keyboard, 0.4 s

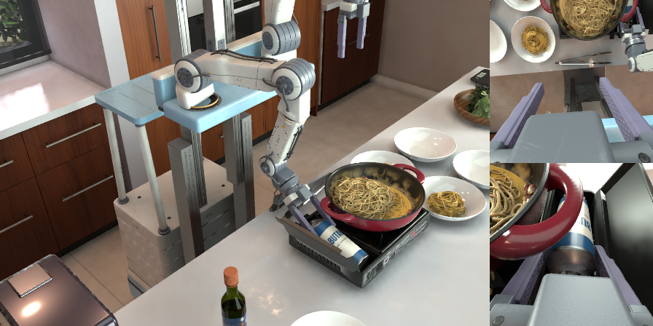R 183 983 1125, 56 60 -57, -71 -1 -70, 65. L 278 542 1396, 0 100 0, -71 0 -70, 80. Camera 1081, -2 55 83, 100 4 0

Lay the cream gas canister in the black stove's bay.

R> d4 f8 s4 x10
